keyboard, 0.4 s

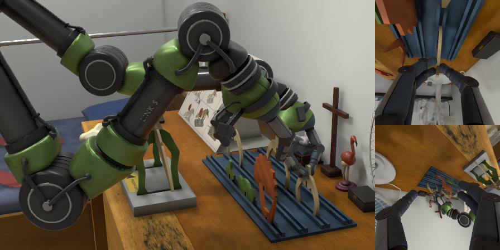R 98 327 856, 9 86 51, -85 -20 49, 79, tips 0 -49 146, 12 47 146, -12 47 146. L 242 486 1108, 14 87 -48, 96 0 28, 2, tips 0 11 146, 12 -9 147, -12 -9 147. Base. Camera 593, -1 32 95, 100 4 0

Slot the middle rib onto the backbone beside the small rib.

L> d1 r8 x2 thumb 0 -12 -7 index 0 10 -4 middle 0 10 -4
